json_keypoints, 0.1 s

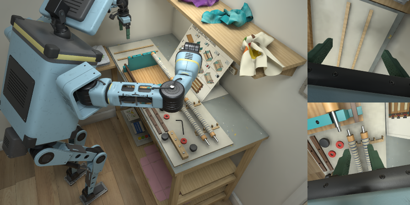R 554 -378 153, 0 0 -100, 94 -34 1, 38. L 624 216 172, 0 0 -100, 29 96 0, 110. Base. Camera -256 -940 992, 50 49 -71, 72 -69 3
{"right": {"points": [553.6, -377.5, 272.9, 526.9, -367.9, 152.8, 581.5, -387.5, 153.1]}, "left": {"points": [623.6, 215.9, 291.9, 642.8, 277.7, 171.8, 604.6, 153.8, 171.9]}, "base": [0.0, 0.0, 0.000]}

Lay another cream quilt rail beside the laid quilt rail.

{"right": {"points": [545.6, -419.0, 248.2, 518.4, -409.7, 128.2, 573.0, -429.3, 128.3]}, "left": {"points": [623.8, 215.9, 291.2, 643.0, 277.8, 171.2, 604.8, 153.9, 171.2]}, "base": [0.1, -0.2, 0.000]}
